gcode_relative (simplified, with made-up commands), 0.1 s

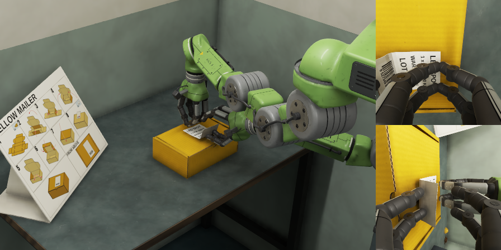R 586 -12 924, 91 16 -37, 38 1 93, 39, tips 18 -28 146, 18 27 147, -18 27 147, -18 -27 147. L 667 -12 908, 4 0 -100, 100 -1 4, 0, tips 19 6 146, 18 -4 146, -18 -5 146, -18 4 146. Base. Camera -513 1202 1876, 61 -61 -50, -70 -72 3

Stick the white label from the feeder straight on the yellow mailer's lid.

T1 G91 G1 X-0.4 Y-0.1 Z0.2 A0.0 B0.0 C0.0 S39.0
T2 G91 G1 X-0.3 Y-0.2 Z0.3
T2 M100 (thumb) 0.0 6.0 4.0
T2 M100 (index) 0.0 -7.0 7.0
T2 M100 (middle) 0.0 -7.0 7.0
T2 M100 (ring) 0.0 7.9 7.0
